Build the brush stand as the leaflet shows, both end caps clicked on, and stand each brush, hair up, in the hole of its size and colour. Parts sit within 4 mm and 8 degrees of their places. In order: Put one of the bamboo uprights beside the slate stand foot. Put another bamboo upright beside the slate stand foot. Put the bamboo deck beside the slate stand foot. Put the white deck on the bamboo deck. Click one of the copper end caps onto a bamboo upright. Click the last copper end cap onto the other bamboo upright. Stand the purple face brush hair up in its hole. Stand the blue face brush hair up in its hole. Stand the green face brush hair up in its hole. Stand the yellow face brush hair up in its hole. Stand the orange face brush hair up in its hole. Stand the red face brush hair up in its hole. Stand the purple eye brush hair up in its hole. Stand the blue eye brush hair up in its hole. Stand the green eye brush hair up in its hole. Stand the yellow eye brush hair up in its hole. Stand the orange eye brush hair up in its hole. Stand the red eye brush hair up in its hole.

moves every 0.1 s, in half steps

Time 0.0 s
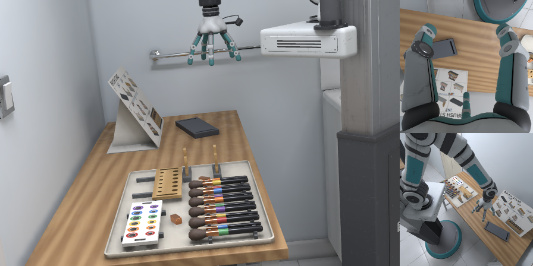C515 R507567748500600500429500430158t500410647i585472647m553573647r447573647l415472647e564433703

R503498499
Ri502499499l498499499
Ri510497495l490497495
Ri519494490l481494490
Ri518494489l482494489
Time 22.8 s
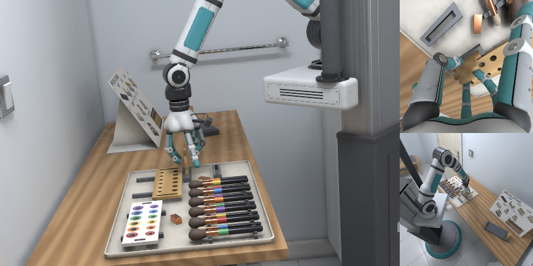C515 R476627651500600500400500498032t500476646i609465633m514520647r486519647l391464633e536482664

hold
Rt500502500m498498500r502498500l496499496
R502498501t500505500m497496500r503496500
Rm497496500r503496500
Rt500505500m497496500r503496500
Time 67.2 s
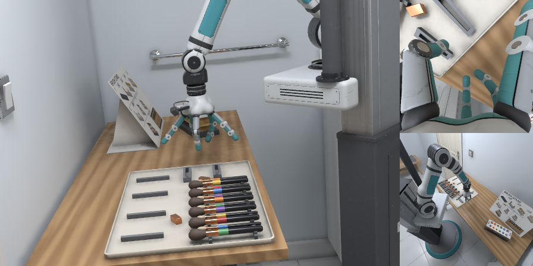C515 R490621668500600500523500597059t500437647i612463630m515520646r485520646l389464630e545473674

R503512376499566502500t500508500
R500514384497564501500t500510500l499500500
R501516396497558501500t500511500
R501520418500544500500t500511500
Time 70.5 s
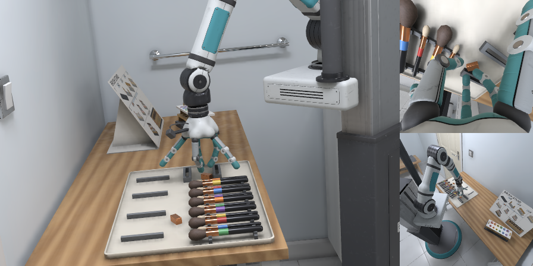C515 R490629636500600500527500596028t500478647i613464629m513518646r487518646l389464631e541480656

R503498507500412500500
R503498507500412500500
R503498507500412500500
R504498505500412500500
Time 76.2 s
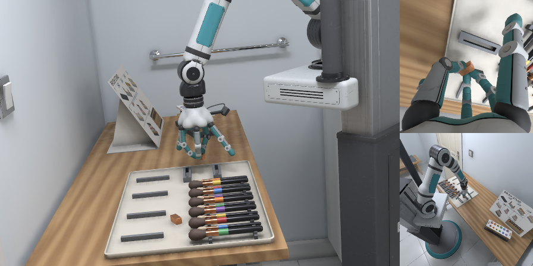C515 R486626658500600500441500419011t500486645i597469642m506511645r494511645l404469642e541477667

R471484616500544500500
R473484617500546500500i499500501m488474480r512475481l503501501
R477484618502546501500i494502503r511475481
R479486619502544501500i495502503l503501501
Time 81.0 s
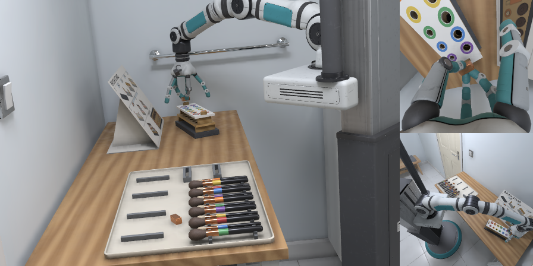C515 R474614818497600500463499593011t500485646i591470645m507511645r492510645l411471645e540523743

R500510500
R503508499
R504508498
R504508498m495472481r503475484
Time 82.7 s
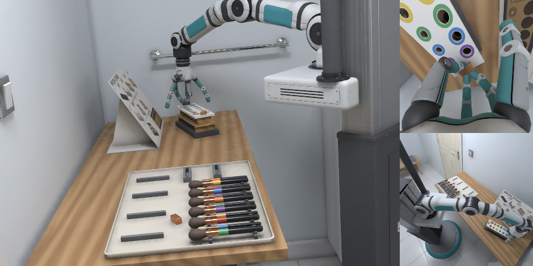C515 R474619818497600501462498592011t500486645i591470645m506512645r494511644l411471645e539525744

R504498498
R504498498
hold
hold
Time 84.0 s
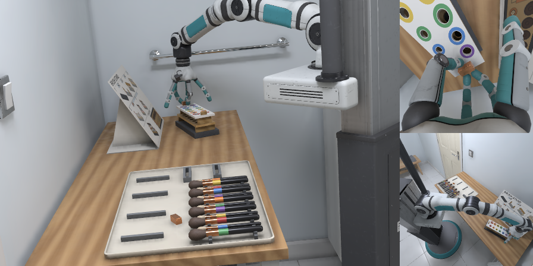C515 R474619818497600501462498592028t500477646i598468641m511518645r489518645l403469641e540524744

Rt500497501i510497493m504503501r496503501l485495490
Ri509497493m502501501r498501501l489496492
Ri508498493l493497494
R503492499i507498494
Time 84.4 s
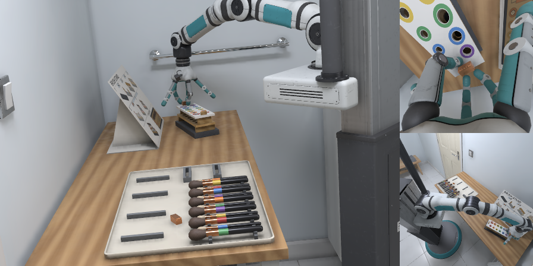C515 R474618818497600501462498592033t500476646i609465633m514520646r486520646l389464631e540524744

R503482499t500499500l498499498
R501472496
R499462487500498500500i502499498
R497458469500494500500l499500499
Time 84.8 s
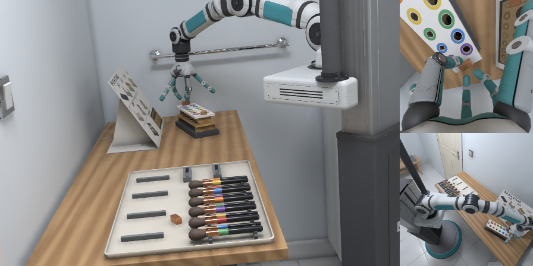C515 R474612816497600501461498592034t500475646i612464630m514520647r486520646l388463630e540520742

R496462446500490500500
R491474421500484500500
R487490399500480500500l498500498
R484502382500476500500
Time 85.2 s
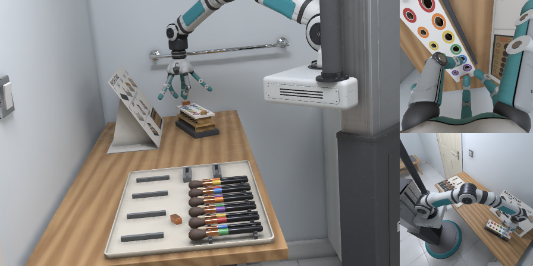C515 R471609798497600501450497586034t500475646i613463629m514520647r486520646l389464631e540505734

R484506375500474500500l497499497
R487506372500474500500
R487506372500474500500
R488506370500474500500l498499498
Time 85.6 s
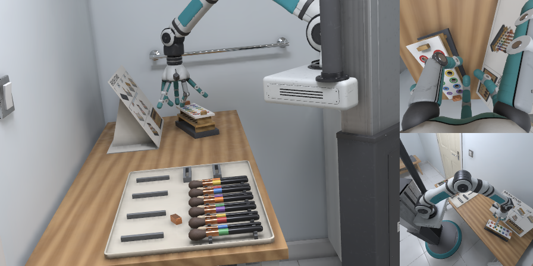C515 R468610770496600501434497575034t500475646i613463629m514520647r486520646l388464630e539492721

R489506371498474499500
R489506371498474499500
R489506371500474500500
R492506371500474500500
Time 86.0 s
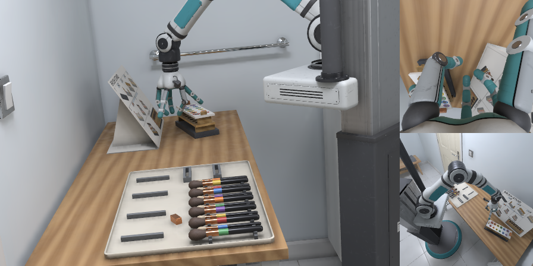C515 R465612742497600501420497560034t500475646i613463629m514520647r486520646l387463629e538485708

R494506372498474499500
R494506372497474501500l501500500
R494506372499474502500
R495506370500474500500l500500499
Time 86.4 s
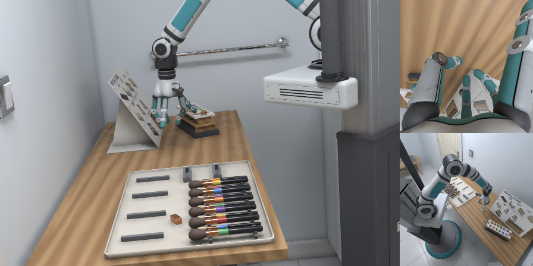C515 R464614714497600501410497544034t500475646i613463629m514520647r486520646l390464632e538481696

R498508370498474499500l498499498
R497506371498474499500l498499498
R498506372500472500500
R501506372500472500500l496499496
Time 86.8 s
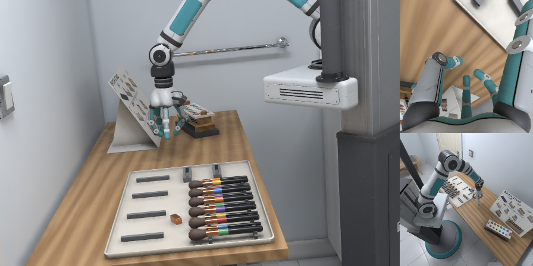C515 R463616686497600501403497525034t500475646i613463629m514520647r486520646l391464632e536480683

R502506370498472499500l496499496
R502506370498474499500
R502506370499474502500
R504506371499472502500
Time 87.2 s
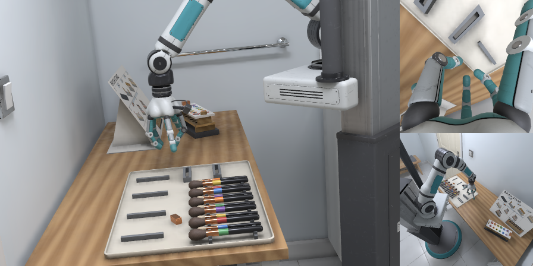C515 R463617662498600500400498508034t500475646i613463629m514520647r486520646l390464632e535481671

R507508371498472499500
R507508371498472499500
R507506371500472500500
R508506372500472500500
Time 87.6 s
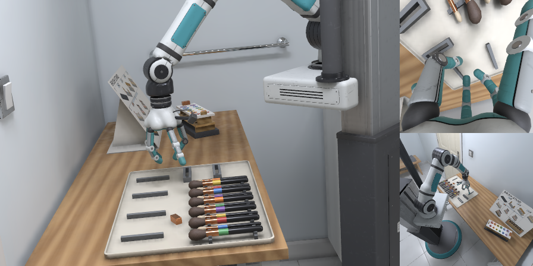C515 R464620630498600500401498484034t500475646i613463629m514520647r486520646l390464632e534485657

R510506373498472499500
R511508371498472499500
R511508371498472499500
R514506371500474500500
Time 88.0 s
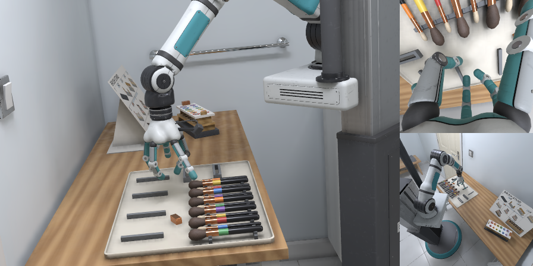C515 R466622602499600500407499464034t500475646i613463629m514520647r486520646l390464632e534492644

R515506372500472500500
R515508377498472499500
R514514385498474499500
R513518404498480499500
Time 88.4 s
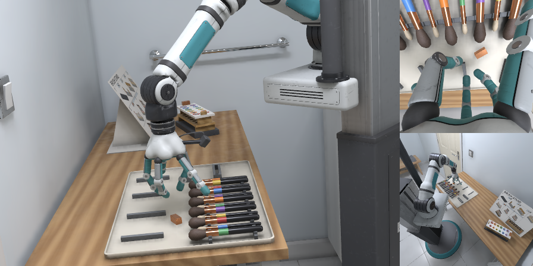C515 R469624576500600501416500446034t500475646i613463629m514520647r486520646l390464632e535502631

R510520429497484501500
R508518457499490502500
R504516481
R502512494
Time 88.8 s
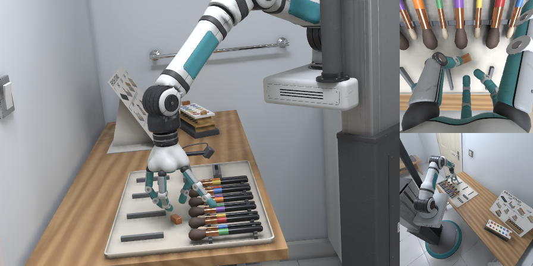C515 R471629568500600501419500441034t500475646i613463629m514520647r486520646l390464632e535509625

hold
hold
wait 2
R501498503
R499498504
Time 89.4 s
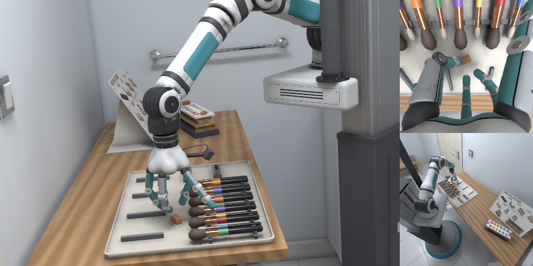C515 R471629568500600500419500441034t500475646i613463629m514520647r486520646l390464632e535510625

hold
R499498504
hold
hold
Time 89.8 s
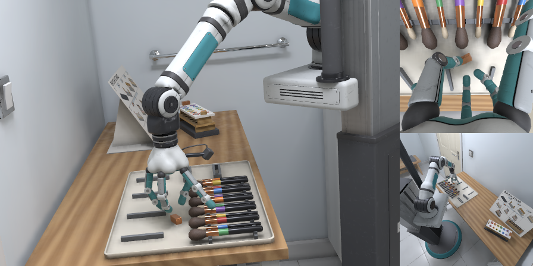C515 R470629568500600500419500441034t500475646i613463629m514520647r486520646l390464632e535510625

R503506502498498499500
R503516502
R501528503
R501532503
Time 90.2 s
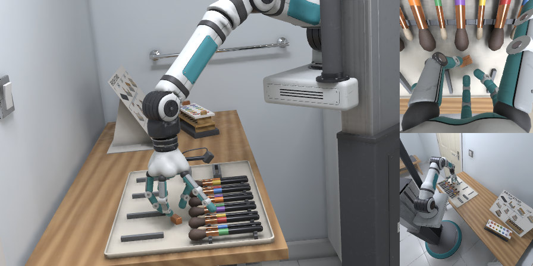C515 R470633568500600500420500441034t500475646i613463629m514520647r486520646l390464632e534512624

R502530504
R502520501
R502510501
R502502501
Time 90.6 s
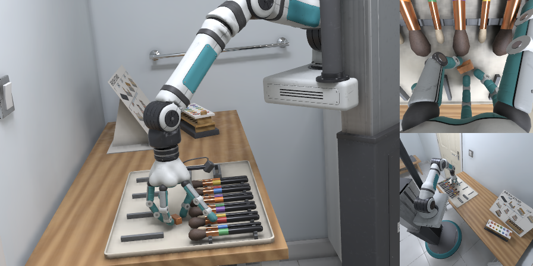C515 R470638569500600500419500441034t500475646i613463629m514520647r486520646l390464632e533515624

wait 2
Rt500503500m498497500r501497500l497499497
Rt500504500m498496500r502496500
Rt500504500m497496500r503496500
Rt500504500m497496500r503496500
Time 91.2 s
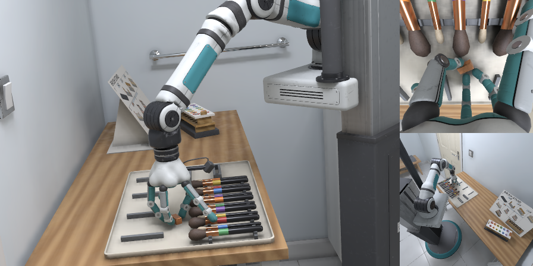C515 R470638569500600500419500441027t500478646i613463629m512517647r487517647l390464632e533515624

Rt500504500m497496500r503496500
Rt500504500m497496500r503496500
Rt500505500m497495500r503496500
Rt500505500m497495500r503496500
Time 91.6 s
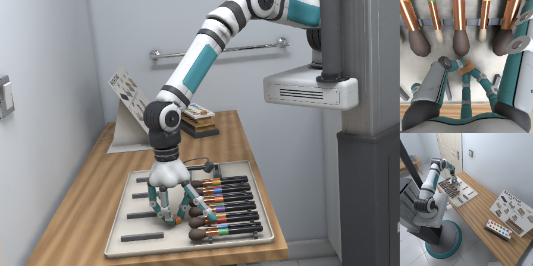C515 R470638569500600500419500441016t500483647i613463629m509513648r491512647l390464632e533515624

Rt500499500m500499499
Rt500513492i499501501m492489492r507490493l499500499
Rt500526481i496501504m486480483r513481484l501501501
Rt500534473i493502506m482475477r517475477l504502504
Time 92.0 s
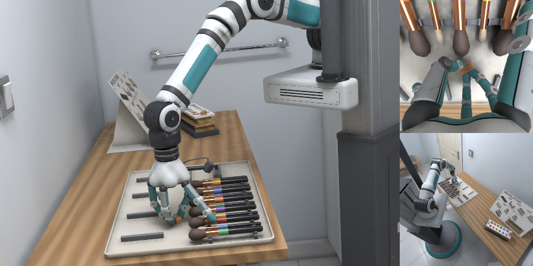C515 R470638569500600500419500441011t500484646i610464632m506510645r494510646l392465634e533515624

R502494501m484476479l506502505
R502486501i494502505m485476480r514476479l506502504
R503474507i494502505m486476480l505501504
R503464514500502500500i494502505l504501503
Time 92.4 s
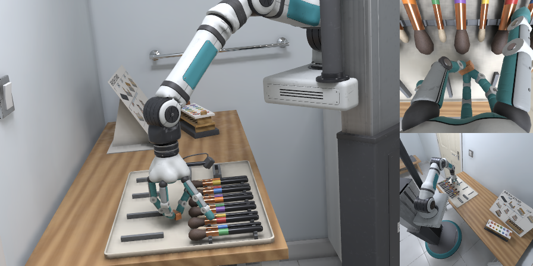C515 R471634569500600500419500441010t500485645i604466637m506511645r494510645l398467639e533513624

R504458529500506500500i495502504l505502503
R506458551500512500500i497501502l502501501
R510466577500520500500m487475480l501500501
R511476600500526500500r513475479l503501502
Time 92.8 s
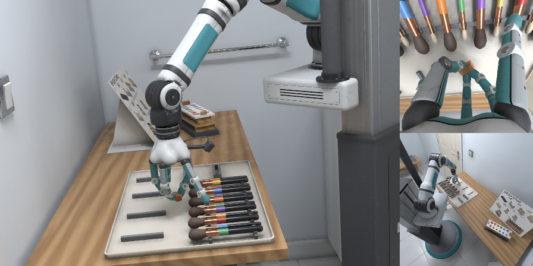C515 R472627582500600499413500450010t500485645i598468642m506510645r494510645l401468641e535502630

R513484611500528500500
R515486615501530498500l501500501
R516486618503530499500l501500500
R514486617502530501500l499500499
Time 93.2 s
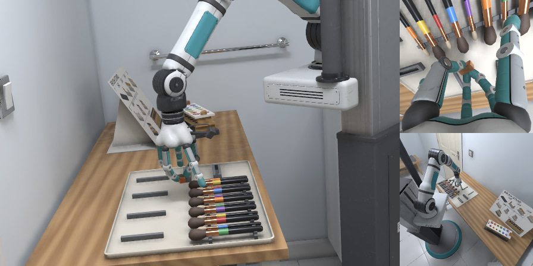C515 R474624607500600500404500471010t500485645i597469642m506510645r494510645l405469643e537490642

R514488617500530500500
R514488617501530498500m488475480r512474478l502501501
R514486617501530498500
R515486615502530501500
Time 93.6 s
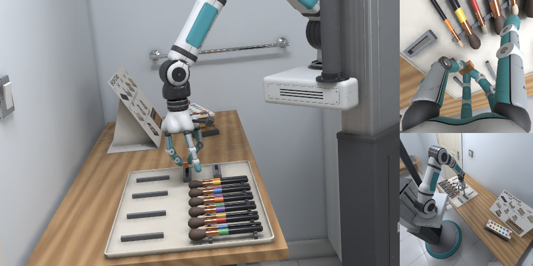C515 R477621632500600499400500493010t500485645i597469642m506510645r494510645l406470643e539482655

R517486616502530501500r512474479l503501501
R517486616501530498500
R514488617501530498500m489475480r511474479l503501501
R514488617502530501500
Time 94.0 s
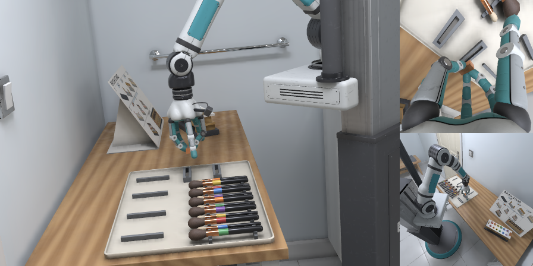C515 R480619657500600499401500515010t500485646i597469642m506510645r494510645l409471644e542477667

R515486615502530501500
R517486616501530498500
R515488615501530498500
R515488615502530501500
